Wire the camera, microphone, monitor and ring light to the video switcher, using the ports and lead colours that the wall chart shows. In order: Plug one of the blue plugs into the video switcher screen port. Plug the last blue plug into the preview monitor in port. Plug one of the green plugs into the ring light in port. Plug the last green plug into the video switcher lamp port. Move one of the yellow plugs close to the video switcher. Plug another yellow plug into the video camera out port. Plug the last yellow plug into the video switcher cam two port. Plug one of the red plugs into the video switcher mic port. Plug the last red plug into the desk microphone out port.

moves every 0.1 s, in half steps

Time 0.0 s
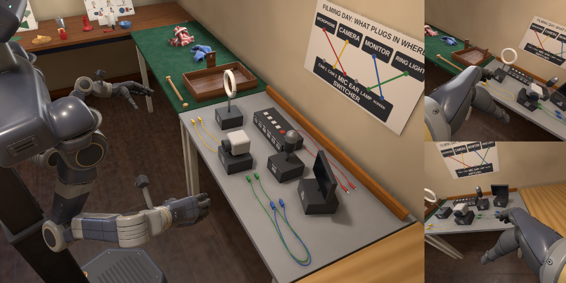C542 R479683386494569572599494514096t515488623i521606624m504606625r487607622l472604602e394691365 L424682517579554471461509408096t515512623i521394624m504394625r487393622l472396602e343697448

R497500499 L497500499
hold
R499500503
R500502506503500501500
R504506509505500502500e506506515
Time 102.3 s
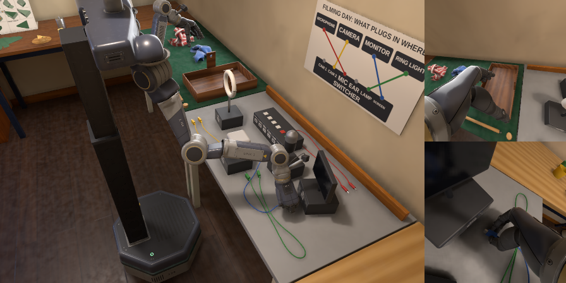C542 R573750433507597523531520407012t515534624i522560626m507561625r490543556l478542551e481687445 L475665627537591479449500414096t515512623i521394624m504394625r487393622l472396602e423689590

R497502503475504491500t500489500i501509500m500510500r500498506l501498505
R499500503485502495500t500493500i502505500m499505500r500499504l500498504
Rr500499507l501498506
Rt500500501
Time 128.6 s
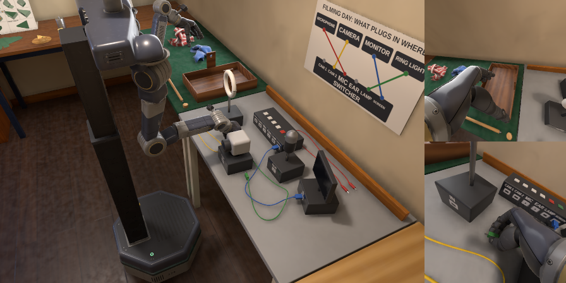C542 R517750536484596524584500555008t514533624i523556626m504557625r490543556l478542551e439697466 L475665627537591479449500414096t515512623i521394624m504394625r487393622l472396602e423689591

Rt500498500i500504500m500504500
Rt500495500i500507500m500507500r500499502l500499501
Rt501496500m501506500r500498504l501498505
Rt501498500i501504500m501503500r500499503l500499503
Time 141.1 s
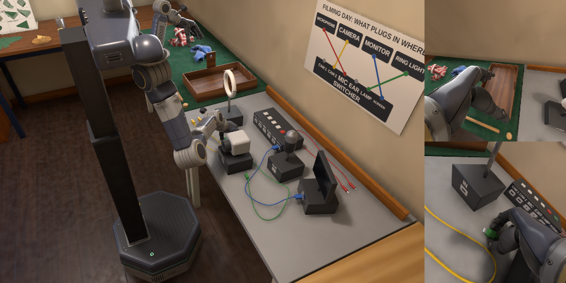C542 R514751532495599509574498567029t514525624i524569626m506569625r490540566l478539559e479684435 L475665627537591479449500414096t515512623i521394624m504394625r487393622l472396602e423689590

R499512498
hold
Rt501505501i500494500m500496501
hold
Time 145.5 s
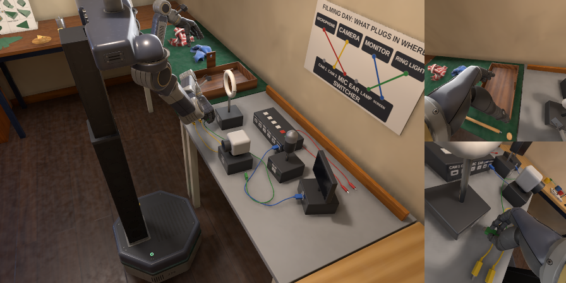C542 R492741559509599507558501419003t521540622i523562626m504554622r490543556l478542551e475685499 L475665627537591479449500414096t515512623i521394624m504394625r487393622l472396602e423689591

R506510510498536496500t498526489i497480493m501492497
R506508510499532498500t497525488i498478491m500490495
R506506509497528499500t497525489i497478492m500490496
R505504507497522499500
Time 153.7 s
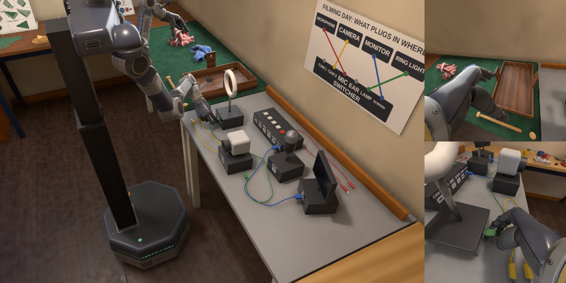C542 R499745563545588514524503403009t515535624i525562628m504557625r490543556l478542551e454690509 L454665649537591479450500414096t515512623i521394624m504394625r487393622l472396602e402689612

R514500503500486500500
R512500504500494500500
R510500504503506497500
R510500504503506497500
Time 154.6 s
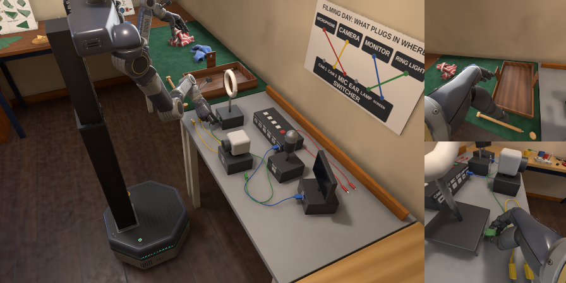C542 R499745563545588514525503403009t515536624i525562628m504557625r490543556l478542551e453690509 L453665649537591479450500414096t515512623i521394624m504394625r487393622l472396602e402689612

R510500509
R511500511
R513500510
hold
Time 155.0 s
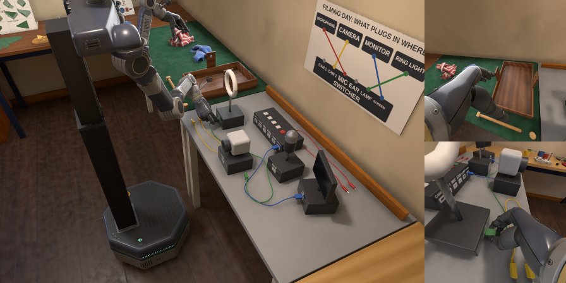C542 R499745564545588514525503403009t515536624i525563628m504557625r490543556l478542551e454690510 L454665649537591479450500414096t515512623i521394624m504394625r487393622l472396602e402689612

hold
hold
R508498503
hold
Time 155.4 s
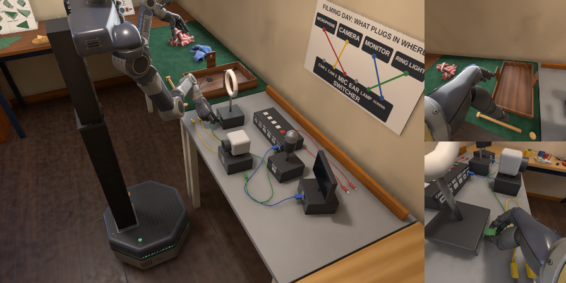C542 R499745564545588514525503403009t515536624i525563628m504557625r490543556l478542551e454689510 L454665649537591479450500414096t515512623i521394624m504394625r487393622l472396602e402689612

hold
R505500502
R503500501500500500500t505540479i494474490
R501500497t503529486i495478491m502487492r500499502l500499501
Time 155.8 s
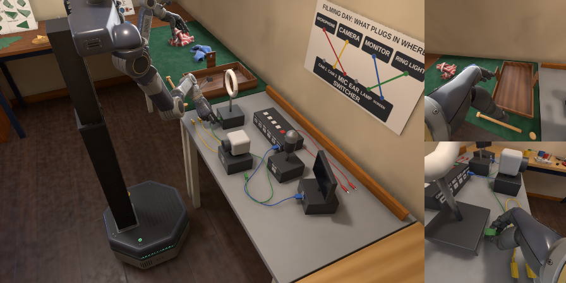C542 R500745565545588514525503403009t515536624i521564628m504557625r490543556l478542551e454689510 L454665649537591479450500414096t515512623i521394624m504394625r487393622l472396602e402689612

R498500496t501508496i500494497m502500497r500498506l501498505
Rt500492500i502503498m502510500r500497507l501497506
R501498497498500501500t498489501i500505498m501511501r500499507l501498506
R503496497497498508500t498488501i499504498m501512502l500499504
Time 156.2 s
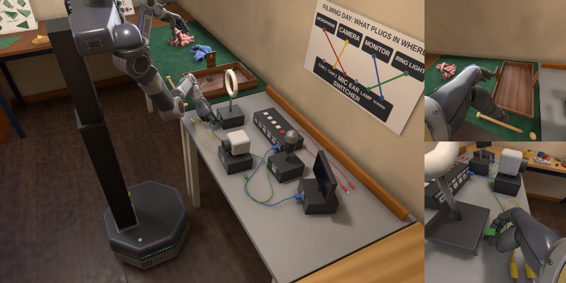C542 R499745564544589513525502403023t515528625i524567626m506566625r490540564l479539558e454690510 L454665649537591479450500414096t515512623i521394624m504394625r487393622l472396602e402689612

R506496498493494516500t499494500m501509501r500500502l500500502
R506496498491490521500t500499500i500501500m500503500r500500502l500500502
R506494498491490521500i500499501m500499500
R505494496491490521500t500501500i500499500m500497500
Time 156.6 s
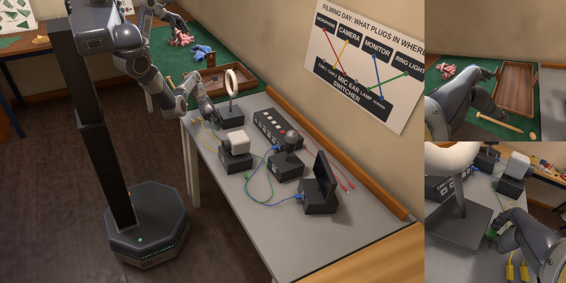C542 R500744564530595510531500405029t515525625i524568626m506570626r490540566l479539560e456688511 L454665649537591479450500414096t515512623i521394624m504394625r487393622l472396602e402689612

R505496496492492518500i500499500
R503498497496496510500
hold
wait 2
R500498500
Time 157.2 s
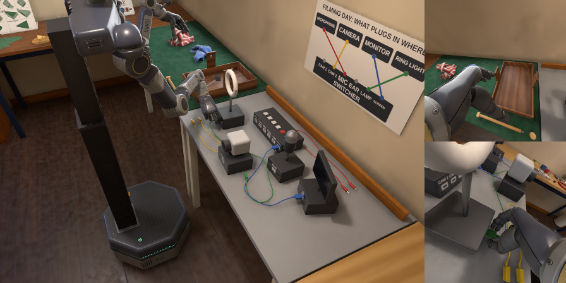C542 R501744564523597508534500406028t515525624i524568626m507568626r490540566l479539560e458687512 L454665649537591479450500414096t515512623i521394624m504394625r487393622l472396602e402689612

R501498502t500504500i500495500m500495500
Rt500505500
Rt500505500i500494500m500494500
Rt500504500i500494500m500494500
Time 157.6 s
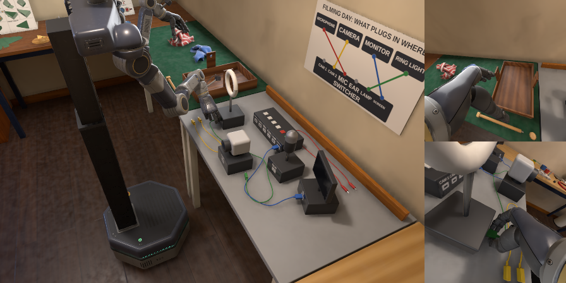C542 R501744564523597508534500406019t515530624i524563626m507564626r490540566l479539560e458687513 L454665649537591479450500414096t515512623i521394624m504394625r487393622l472396602e402689612

Rt500504500i500496500m500499500
Rt501514495i499493497m499493496r500500499l500500499
Rt503529488i497486494m499487493r500500497l501500497
Rt505540480i496480491m499480490
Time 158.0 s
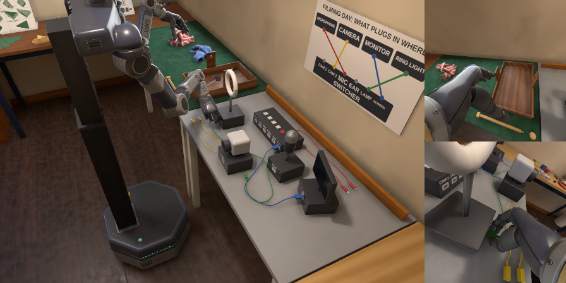C542 R501744564523597508534500406015t515532624i524561625m506562625r490540565l479539559e458687513 L454665649537591479450500414096t515512623i521394624m504394625r487393622l472396602e402689612

Rt505538481m499481491r500500497l501501497
R499498498t505538480i497479491m498480490r500500497l501500497
hold
R502498499500502500500r500500497l500500498
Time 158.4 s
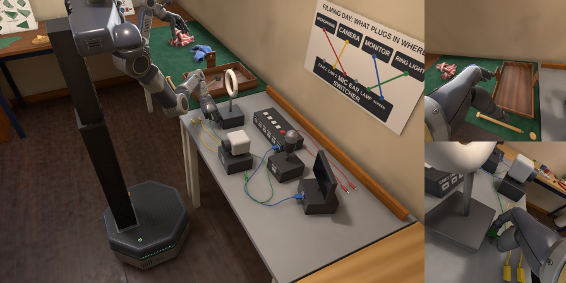C542 R501744564523597508534500406014t515533624i523561625m511561625r491540561l480539555e458687513 L454665649537591479450500414096t515512623i521394624m504394625r487393622l472396602e402689612

R507498501501504497500
R508498503501506497500r500500497l500500498
R508498503501508497500
R508498503503508497500t508538481i498480492r499501498l500501498
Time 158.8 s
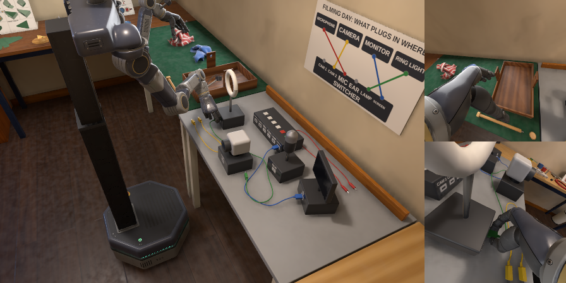C542 R501744564524597507530499405013t513533624i522560625m510561625r491540558l479539553e458686515 L454665649537591479450500414096t515512623i521394624m504394625r487393622l472396602e402689612

R510500503
R508498503501502497500
Rt510539480i497482492m495479489r500501499l500501499
hold
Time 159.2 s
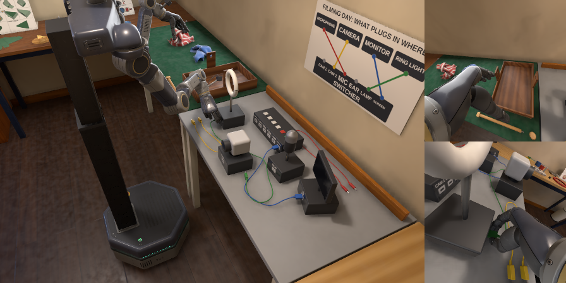C542 R502744565525597506527499404013t512532624i524560625m508562625r490541557l479541552e458686515 L454665649537591479450500414096t515512623i521394624m504394625r487393622l472396602e402689612

hold
R504500498t511539480m504482491r500502499
Rt507539480i495478491m505483492l500501500
hold
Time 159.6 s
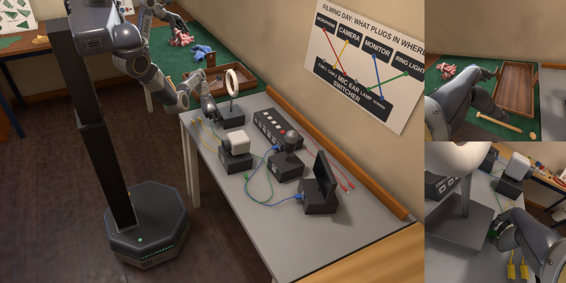C542 R502744565525597506527499404011t515534624i525562626m503558624r490543556l478541551e458686516 L454665649537591479450500414096t515512623i521394624m504394625r487393622l472396602e402689612

hold
hold
R504496498
Rt504530487i498482493m502485493
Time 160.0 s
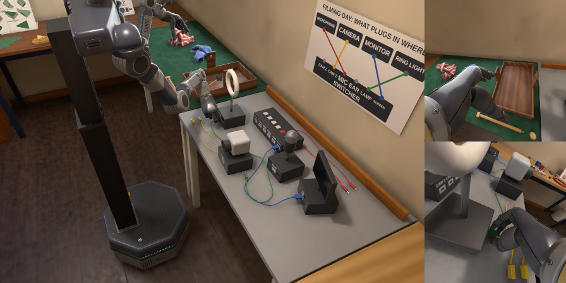C542 R502744565525597506527499404011t515534624i522562626m503558624r490543556l478542551e458686516 L454665649537591479450500414096t515512623i521394624m504394625r487393622l472396602e402689612

Rt501511497i500493498m501495498
R503496497t500499500i500501500m500501500
R504496498499500498500t499498500i499502500m499502500
R502496499t500498499i499503500m499503500
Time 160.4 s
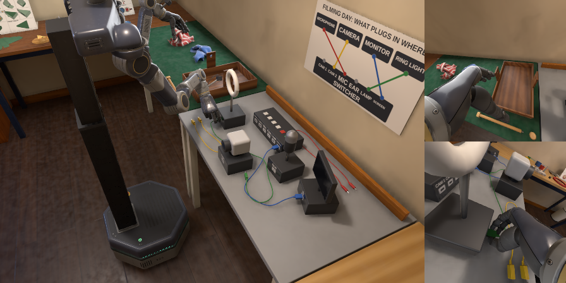C542 R502744565525597506527499404015t515531624i523564626m503559625r490543556l478542551e458686516 L454665649537591479450500414096t515512623i521394624m504394625r487393622l472396602e402689612

R501488497t500497499i499504500m500505500
R498476496502498499500t500493500i501506499m501510500r500498503l501498503
R493460494500492500500i501504499m502510500r500497504l500499503
R488448492500484500500t500496501i501501500m503506501r500499505l500499504
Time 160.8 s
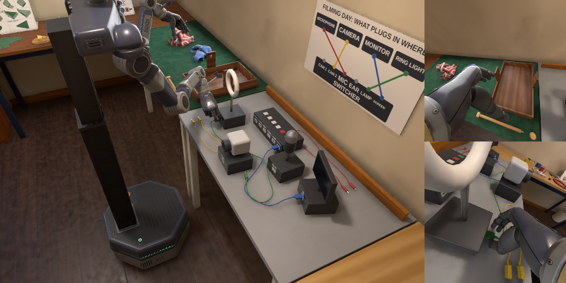C542 R502739565525596507530499404029t515526624i523569625m503569625r490541559l478541553e458686514 L454665649537591479450500414096t515512623i521394624m504394625r487393622l472396602e402689612

R488448492500482500500m503500500r500499503l500499502
R489458494500484500500i501499500m502498500l501498504e507504480
R493476494m501498500r500500502l501499504
Rr500500502
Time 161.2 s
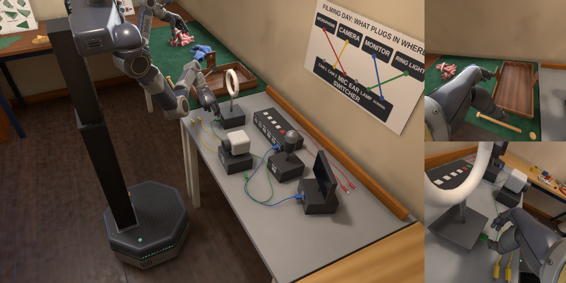C542 R499730564524596510540499408030t515524624i524568625m506569625r490540562l479539558e459688509 L454665649537591479450500414096t515512623i521394624m504394625r487393622l472396602e402689612

Rr500500502
Rr500500502l500500501
R497498499r500500502
Rr500500502
